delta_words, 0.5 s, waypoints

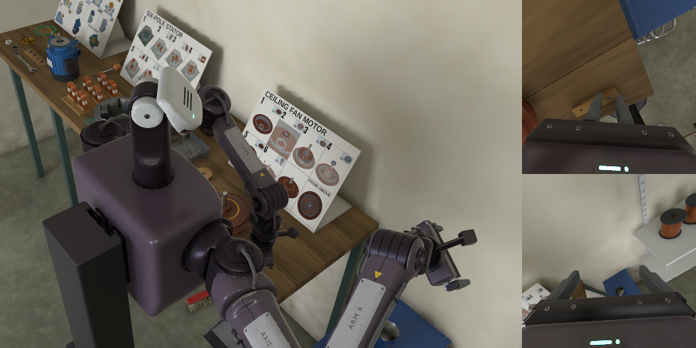R 466 840 715, 66 57 49, 35 33 -87, 110. L 99 1224 948, 0 100 0, 16 0 -99, 24. Base. Camera 1266, 6 67 74, 100 -9 0

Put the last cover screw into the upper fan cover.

R right 0 L down 13 tipaway 0 close 24 B500500500
